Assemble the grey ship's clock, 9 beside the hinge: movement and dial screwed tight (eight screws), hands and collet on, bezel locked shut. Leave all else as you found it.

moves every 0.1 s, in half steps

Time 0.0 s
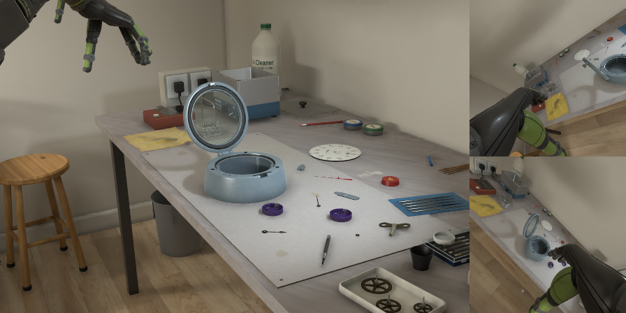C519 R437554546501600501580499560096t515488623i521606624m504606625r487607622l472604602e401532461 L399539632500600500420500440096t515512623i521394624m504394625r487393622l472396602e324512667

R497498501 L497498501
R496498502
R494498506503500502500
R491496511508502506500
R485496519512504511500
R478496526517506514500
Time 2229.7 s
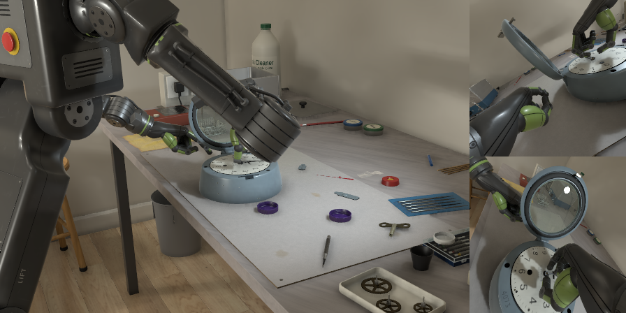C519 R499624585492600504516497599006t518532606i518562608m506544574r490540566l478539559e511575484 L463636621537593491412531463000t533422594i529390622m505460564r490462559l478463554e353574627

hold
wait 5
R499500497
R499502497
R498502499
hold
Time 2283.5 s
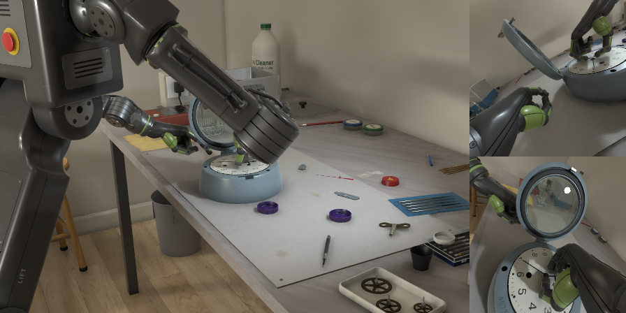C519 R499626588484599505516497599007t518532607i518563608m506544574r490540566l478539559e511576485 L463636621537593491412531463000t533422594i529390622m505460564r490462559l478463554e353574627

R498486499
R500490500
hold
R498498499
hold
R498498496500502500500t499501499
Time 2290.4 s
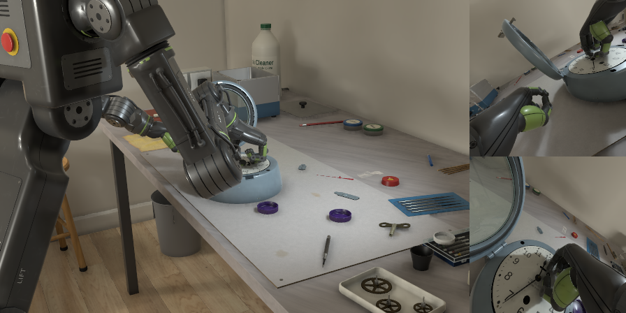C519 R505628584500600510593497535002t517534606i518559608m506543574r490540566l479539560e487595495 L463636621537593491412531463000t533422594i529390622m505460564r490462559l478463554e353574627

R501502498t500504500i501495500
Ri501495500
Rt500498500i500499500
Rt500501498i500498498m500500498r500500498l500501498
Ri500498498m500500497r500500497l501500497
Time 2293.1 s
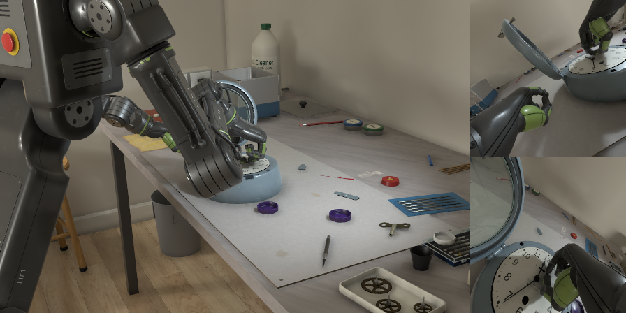C519 R505626584500600510593497535000t517536606i519554608m507544569r490541561l478540555e487595495 L463636621537593491412531463000t533422594i529390622m505460564r490462559l478463554e353574627

R500496500
hold
R499498497
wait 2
R498498499500498500500
R498498499500496500500
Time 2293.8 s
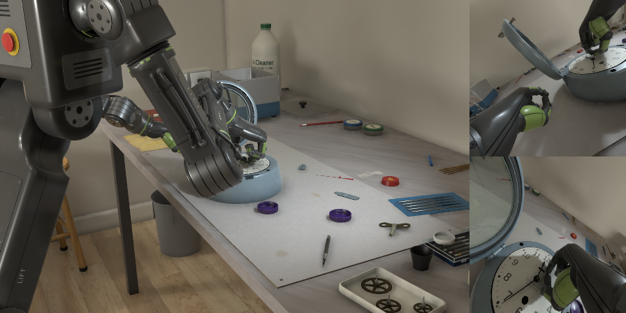C519 R505626584499600509593497536000t517536606i519554608m507544569r490541561l478540555e487595495 L463636621537593491412531463000t533422594i529390622m505460564r490462559l478463554e353574627

R500496500500492500500
R500496500500490500500
R499496497500486500500
R499496497500484500500
R498496499500482500500
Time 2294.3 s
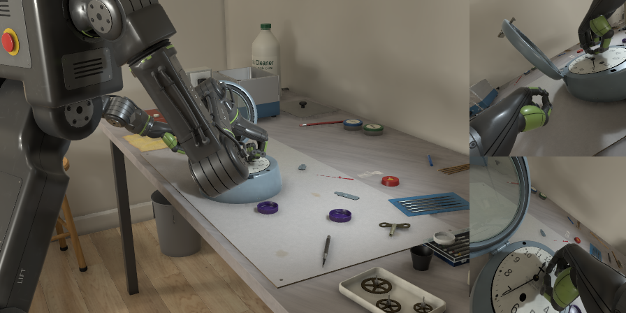C519 R505625584499600509589497546000t517536606i519554608m507544569r490541561l478540555e490594493 L463636621537593491412531463000t533422594i529390622m505460564r490462559l478463554e353574627

R497496501502478501500
R497496501502476501500
R498496499500476500500
R497496501501474498500
R496496499500472500500
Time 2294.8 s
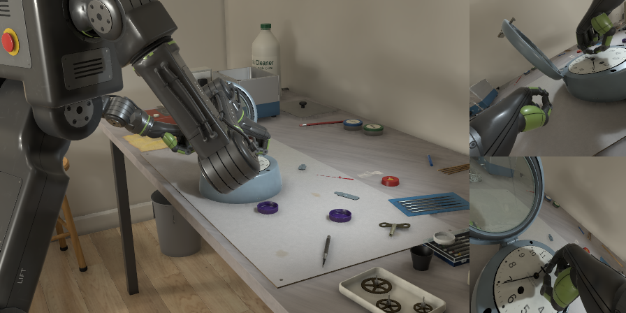C519 R504625585497600509576497564000t517536606i519554608m507544569r490541561l478540555e495590489 L463636621537593491412531463000t533422594i529390622m505460564r490462559l478463554e353574627

R494496501500470500500
R496494502502470501500
R496496502502472501500
R493496503500472500500e529476493
R493498503500472500500
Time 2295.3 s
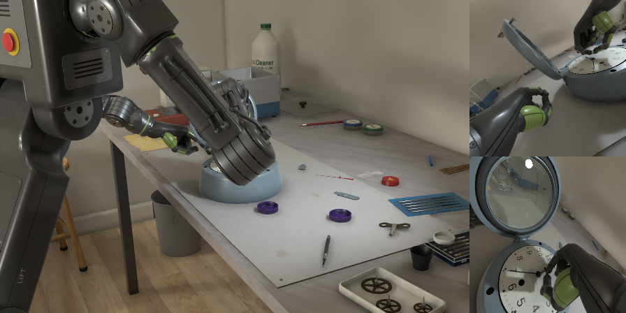C519 R503624586494600507556497583000t517536606i519554608m507544569r490541561l478540555e502585485 L463636621537593491412531463000t533422594i529390622m505460564r490462559l478463554e353574627

R493498503500472500500
R492498502500472500500
R493496503502474501500
R493496503502476501500
R493498503500478500500
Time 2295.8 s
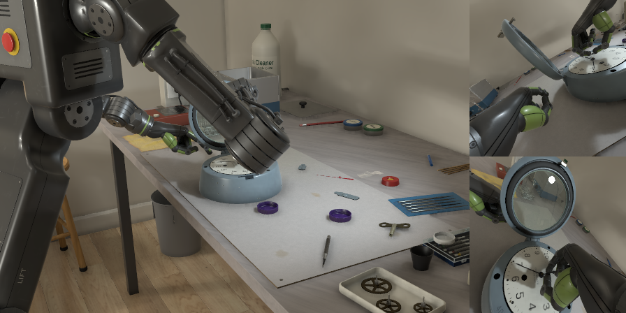C519 R501624587492600506533497594000t517536606i519554608m507544569r490541561l478540555e507580485 L463636621537593491412531463000t533422594i529390622m505460564r490462559l478463554e353574627

R493498503500480500500
R493498503500484500500
R494498501500486500500
R494498501500488500500
R497498501500492500500
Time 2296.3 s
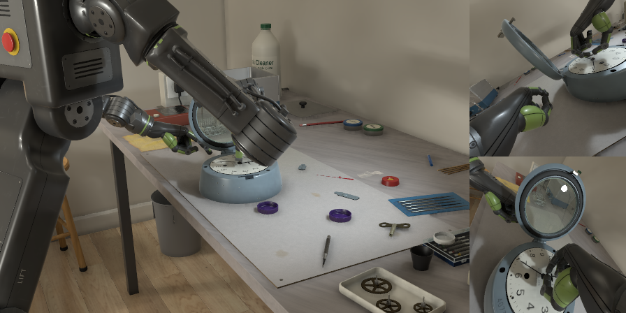C519 R500624587492600504518497598000t517536606i519554608m507544569r490541561l478540555e510577486 L463636621537593491412531463000t533422594i529390622m505460564r490462559l478463554e353574627

R497498501500494500500
hold
hold
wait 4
R498500499t501503499
R498502499
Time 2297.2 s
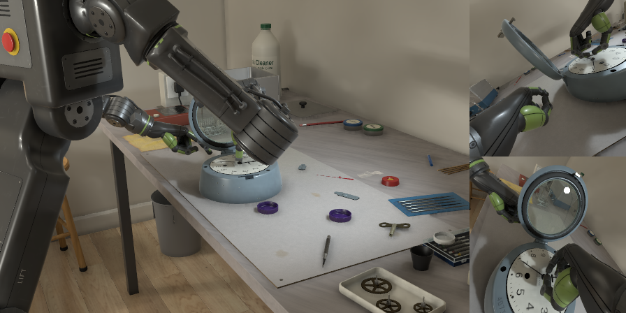C519 R500624588492600504516497599000t518536606i519554608m507544569r490541561l478540555e510577486 L463636621537593491412531463000t533422594i529390622m505460564r490462559l478463554e353574627

R498504499
R498504499i500497498m500500499
R498502499r500500499
R498502499
R498500499
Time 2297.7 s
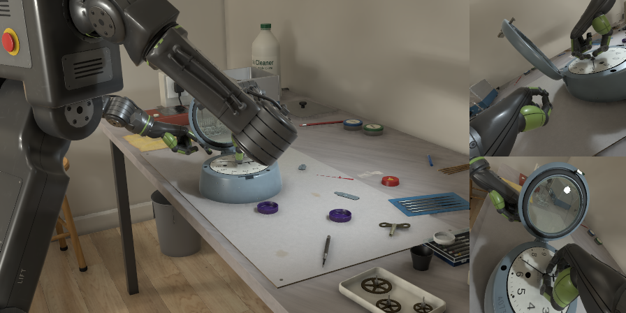C519 R500626588492600504516497599000t518536606i519554608m507544568r490541561l478540555e510577486 L463636621537593491412531463000t533422594i529390622m505460564r490462559l478463554e353574627

hold
hold
hold
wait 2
R497498498
hold
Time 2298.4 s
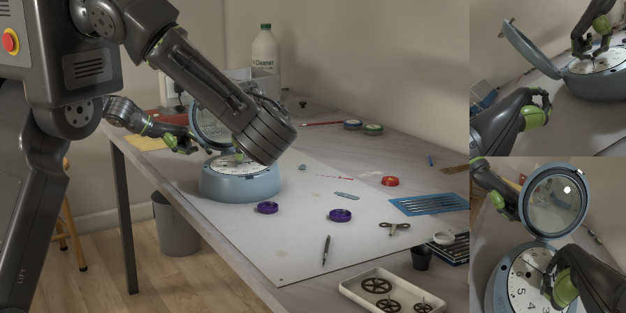C519 R500626587492600504516497599000t518536606i519554608m507544568r490541561l478540555e510577486 L463636621537593491412531463000t533422594i529390622m505460564r490462559l478463554e353574627

hold
hold
hold
hold
hold
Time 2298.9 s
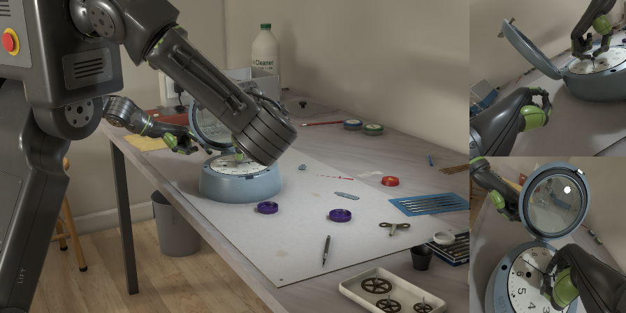C519 R500626587492600504516497599000t518536606i519554608m507544568r490541561l478540555e510577486 L463636621537593491412531463000t533422594i529390622m505460564r490462559l478463554e353574627

hold
hold
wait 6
R498500499
hold
hold
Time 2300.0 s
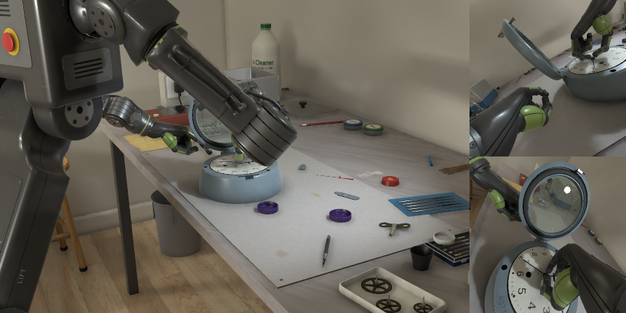C519 R500626587492600504516497599000t518536606i519554608m507544568r490541561l478540555e510577486 L463636621537593491412531463000t533422594i529390622m505460564r490462559l478463554e353574627

hold
hold
hold
hold
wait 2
R500498500
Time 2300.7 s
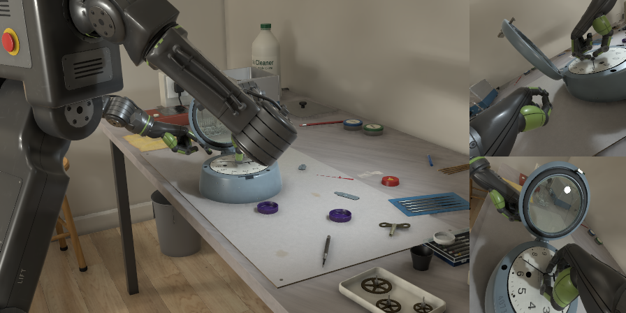C519 R500626587492600504516497599000t518536606i519554608m507544568r490541561l478540555e510577486 L463636621537593491412531463000t533422594i529390622m505460564r490462559l478463554e353574627

hold
hold
hold
hold
hold
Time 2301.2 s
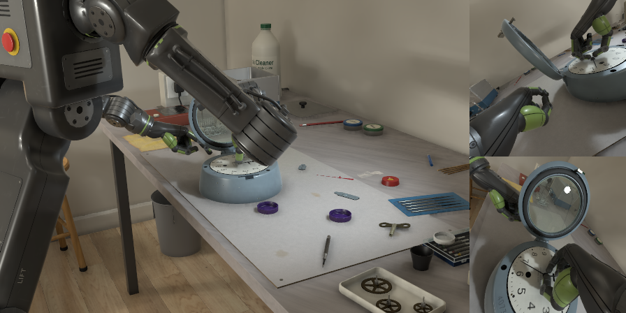C519 R500626587492600504516497599000t518536606i519554608m507544568r490541561l478540555e510577486 L463636621537593491412531463000t533422594i529390622m505460564r490462559l478463554e353574627

hold
hold
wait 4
R498500499
Rt499502499
hold
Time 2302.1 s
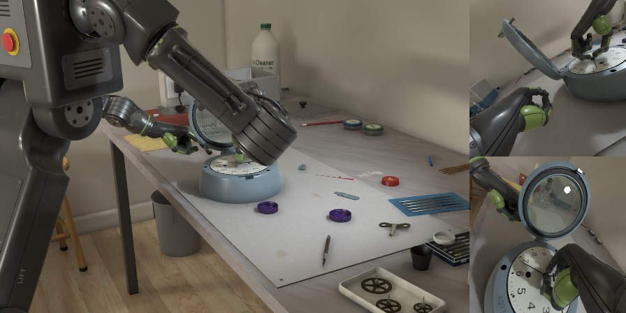C519 R500626587492600504516497599000t518536606i519554608m507544568r490541561l478540555e510577486 L463636621537593491412531463000t533422594i529390622m505460564r490462559l478463554e353574627

hold
hold
hold
hold
R498500499
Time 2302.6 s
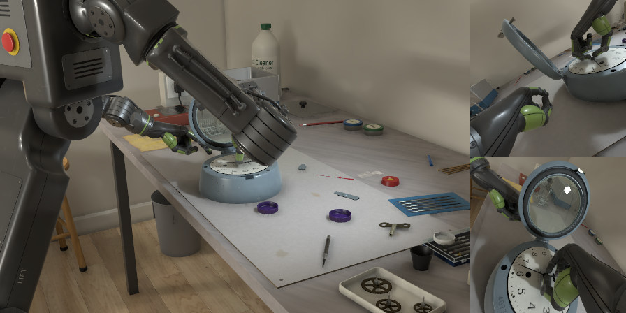C519 R500626588492600504516497599000t517536606i519554608m507544568r490541561l478540555e510577486 L463636621537593491412531463000t533422594i529390622m505460564r490462559l478463554e353574627

hold
hold
hold
hold
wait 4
R498502499
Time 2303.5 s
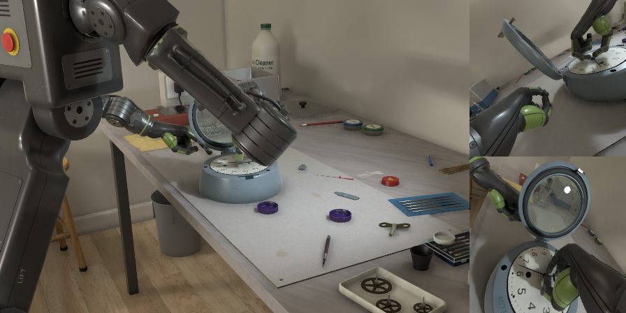C519 R500626588492600504516497599000t517536606i519554608m507544568r490541561l478540555e510577486 L463636621537593491412531463000t533422594i529390622m505460564r490462559l478463554e353574627

hold
hold
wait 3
Rt501504498i501497499m500500499l501500499
Rm500500498r500501498l500501498
hold
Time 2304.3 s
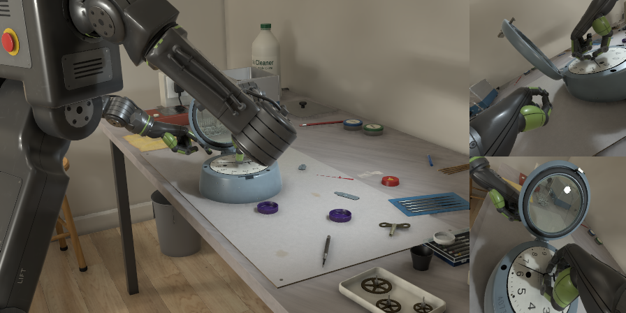C519 R500626588492600504516497599000t517536606i519554607m507544567r490541560l479540554e510577486 L463636621537593491412531463000t533422594i529390622m505460564r490462559l478463554e353574627

hold
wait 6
R498502499
hold
hold
hold
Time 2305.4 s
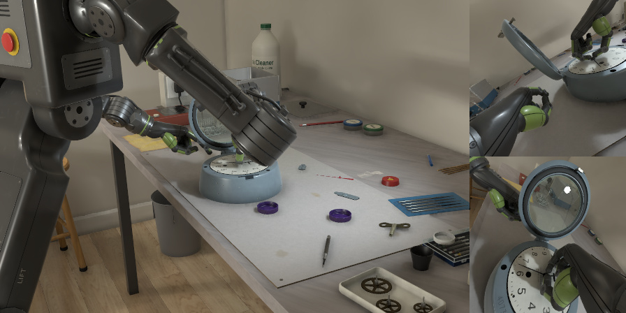C519 R500626588492600504516497599000t518537606i520554607m507544566r490542559l478541553e510577486 L463636621537593491412531463000t533422594i529390622m505460564r490462559l478463554e353574627

hold
hold
hold
hold
hold
hold
hold
R497504498
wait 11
Rt502504499
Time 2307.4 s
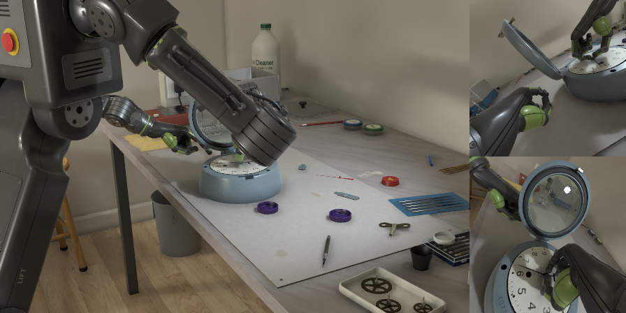C519 R500626588492600504516497599000t517537605i520554607m507544566r490542559l478541553e510577486 L463636621537593491412531463000t533422594i529390622m505460564r490462559l478463554e353574627

R498504496
hold
hold
hold
hold
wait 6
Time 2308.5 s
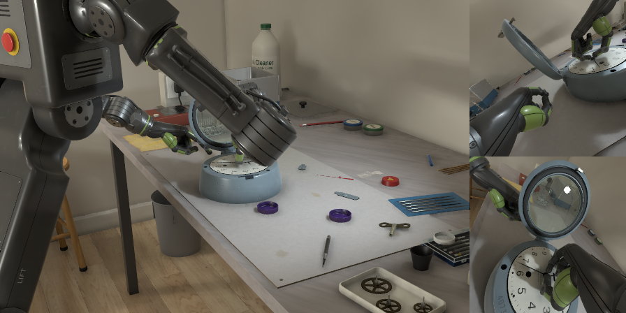C519 R500626587492600504516497599000t518537605i520554607m507544566r490542559l478541553e510577486 L463636621537593491412531463000t533422594i529390622m505460564r490462559l478463554e353574627

hold
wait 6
R498504496i500496499m500500501r500500501
Rl501500501
hold
hold
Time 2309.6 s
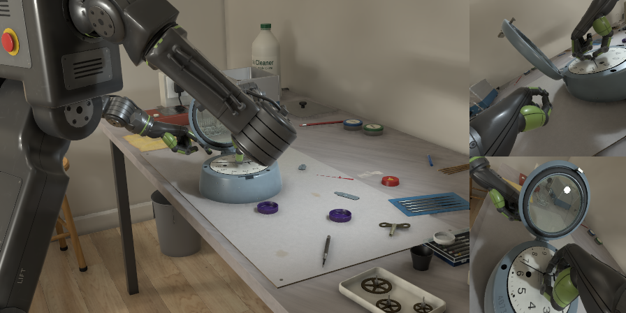C519 R500626587492600505516497599000t518537606i519554608m507544567r490542560l479541554e510577486 L463636621537593491412531463000t533422594i529390622m505460564r490462559l478463554e353574627

hold
hold
hold
hold
R498506496
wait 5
R498508496
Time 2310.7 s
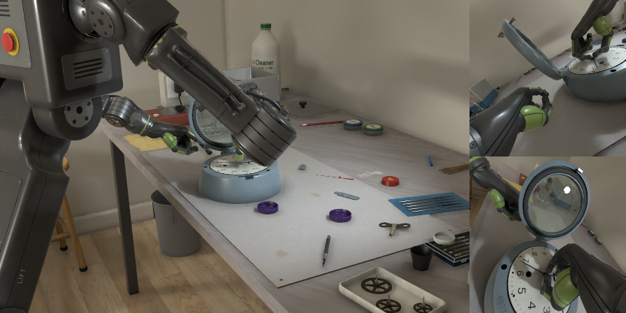C519 R500626587492600505516497599000t518537606i519554607m507544567r490542560l479541554e510577486 L463636621537593491412531463000t533422594i529390622m505460564r490462559l478463554e353574627

hold
hold
hold
hold
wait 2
R499508497
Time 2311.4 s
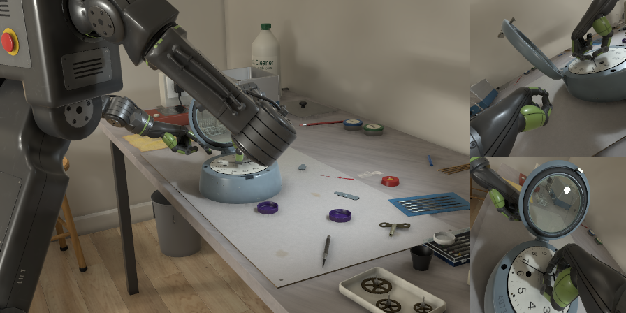C519 R500626587492600505516497599000t518537605i519554607m507544567r490542560l479541554e510577486 L463636621537593491412531463000t533422594i529390622m505460564r490462559l478463554e353574627

hold
R498508496
hold
hold
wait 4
R498508496
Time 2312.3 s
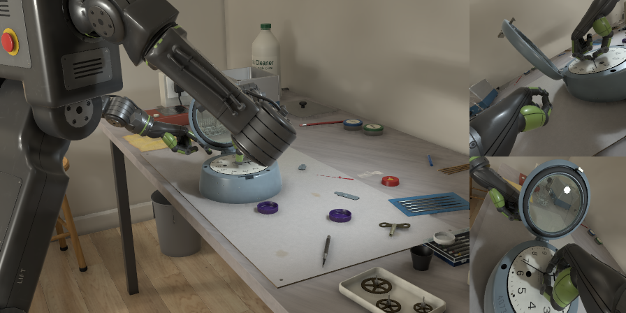C519 R500627587492600505516497599000t518537605i519554607m507544567r490542560l479541554e510577486 L463636621537593491412531463000t533422594i529390622m505460564r490462559l478463554e353574627

hold
hold
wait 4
R498510496
Rt501503500
hold
